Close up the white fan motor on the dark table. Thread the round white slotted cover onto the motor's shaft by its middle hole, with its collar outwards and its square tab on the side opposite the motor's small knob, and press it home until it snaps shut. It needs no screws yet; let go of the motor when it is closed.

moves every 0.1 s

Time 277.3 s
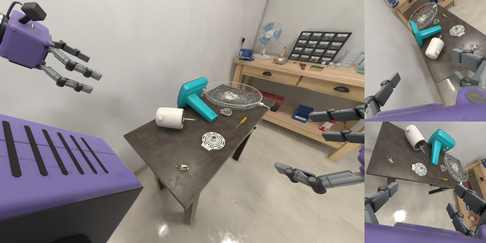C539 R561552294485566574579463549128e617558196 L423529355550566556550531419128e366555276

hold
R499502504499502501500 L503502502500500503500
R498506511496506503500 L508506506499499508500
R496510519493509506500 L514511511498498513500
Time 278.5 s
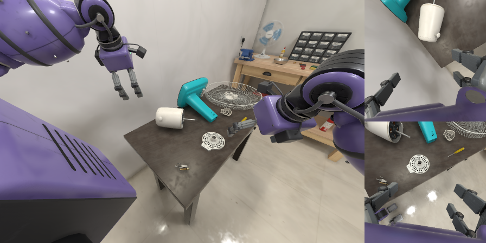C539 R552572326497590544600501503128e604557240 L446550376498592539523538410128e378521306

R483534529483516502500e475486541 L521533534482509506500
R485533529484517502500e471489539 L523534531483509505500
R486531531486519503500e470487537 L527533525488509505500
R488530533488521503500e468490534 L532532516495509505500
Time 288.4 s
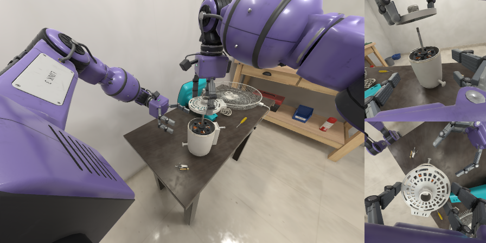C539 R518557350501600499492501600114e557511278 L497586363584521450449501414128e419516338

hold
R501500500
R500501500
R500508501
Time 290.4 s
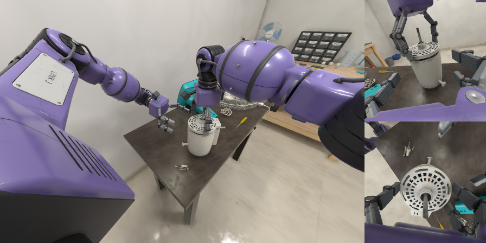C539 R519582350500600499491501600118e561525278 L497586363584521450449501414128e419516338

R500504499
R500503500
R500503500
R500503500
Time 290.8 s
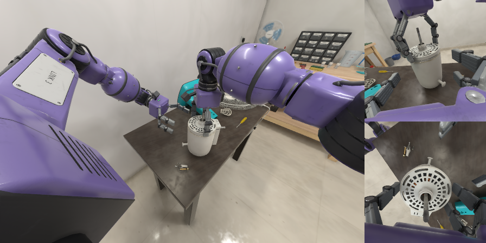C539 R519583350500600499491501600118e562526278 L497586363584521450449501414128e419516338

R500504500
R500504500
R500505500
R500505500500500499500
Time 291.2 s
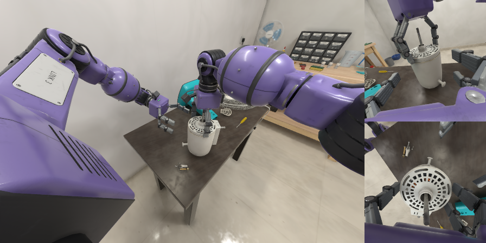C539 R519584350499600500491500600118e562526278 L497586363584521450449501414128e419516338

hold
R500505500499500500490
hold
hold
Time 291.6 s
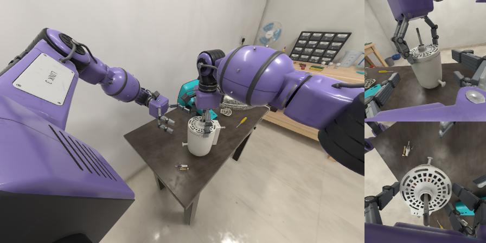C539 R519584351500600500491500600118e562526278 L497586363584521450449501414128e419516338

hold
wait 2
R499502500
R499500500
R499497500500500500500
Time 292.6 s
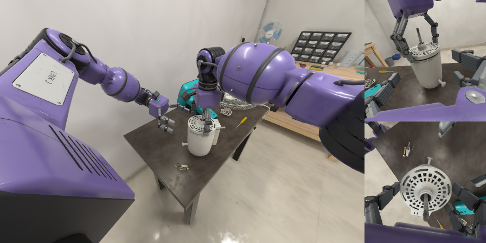C539 R518583350499600500491500600118e562525278 L497586363584521450449501414128e419516338

R500500500500500498500
R500501500500500496500
hold
R500501500
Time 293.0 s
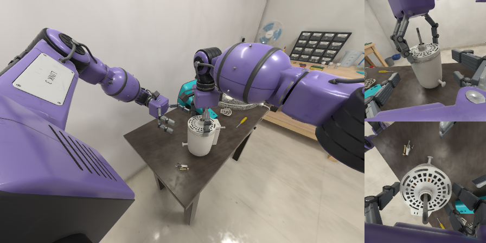C539 R518583350503600500491501600118e561525279 L497586363584521450449501414128e419516338

R501502500
R500504500
R500504500
R500504500
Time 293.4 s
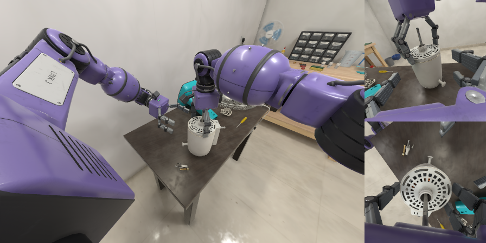C539 R519584350503600500491501600118e561525279 L497586363584521450449501414128e419516338

R500504500
R500505500
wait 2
R500503500
R500502500500500500510
hold
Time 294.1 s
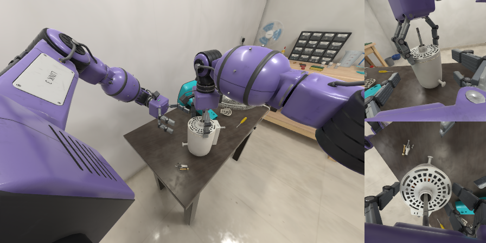C539 R519585350503600500491500600118e561526279 L497586363584521450449501414128e419516338

hold
hold
hold
hold
R500498500
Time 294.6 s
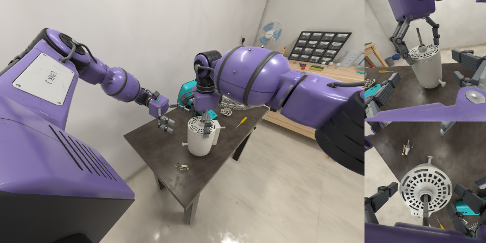C539 R518585350503600500491500600128e561526279 L497586363584521450449501414128e419516338

R500491500
R500482500
R500474500
R500469500
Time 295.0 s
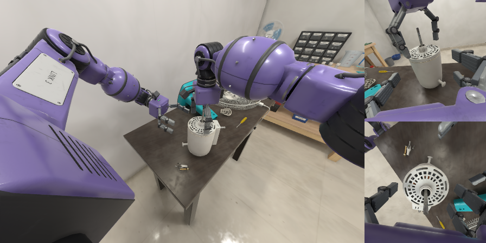C539 R518578350503600500491500600128e561522278 L497586363584521450449501414128e419516338

R500462500
R500457498501500500500
R500463490505500500500
R501475482510500500500
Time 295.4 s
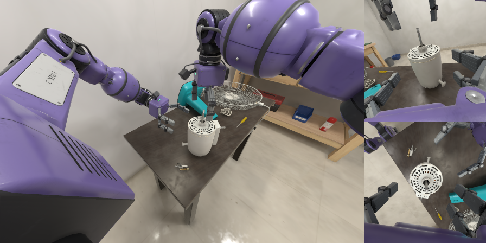C539 R518561348503600504491497600128e562513276 L497586363584521450449501414128e420516338

R502487475514500500500
R501494471516500501500
R501497469517500501500
R501498468517500501500
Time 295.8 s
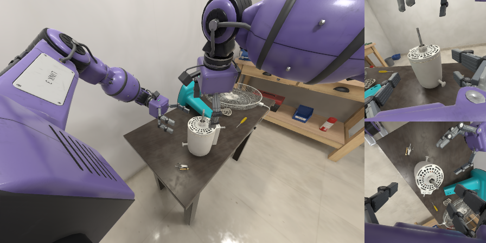C539 R519557337503596528492472596128e580510265 L497586363584521450449501414128e419516338

R501498471515500501500
R500498476513500501500
R500499482509500501500
R500499487506499500500
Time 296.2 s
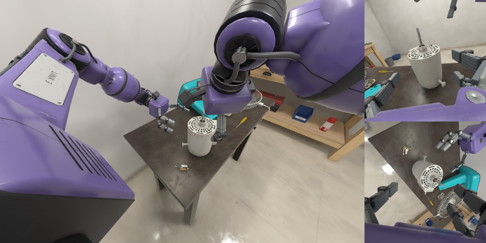C539 R519556326502588547492453588128e591511256 L497586363584521450449501414128e419516338

R500499493503499500500
hold
hold
hold
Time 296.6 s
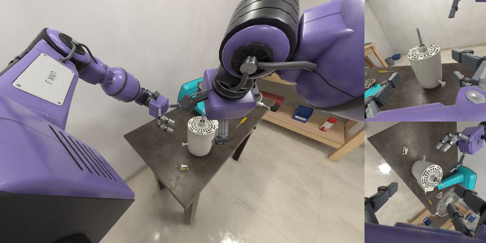C539 R519556324502587550492450586128e593511254 L497586363584521450449501414128e419516338

hold
hold
hold
hold
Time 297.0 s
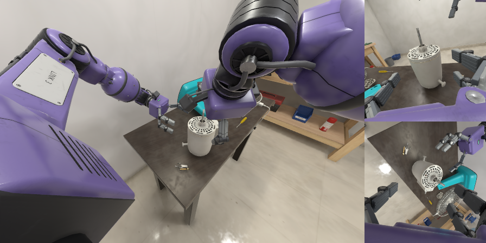C539 R519556324502587550491450586128e593511254 L497586363584521450449501414128e419516338

hold
hold
hold
hold
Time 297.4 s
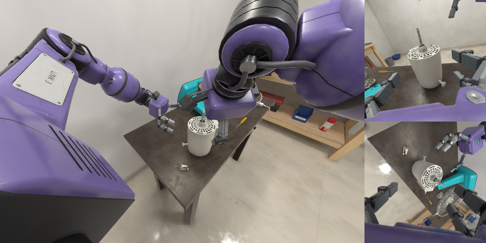C539 R519556324502587550491450586128e593511255 L497586363584521450449501414128e419516338

done
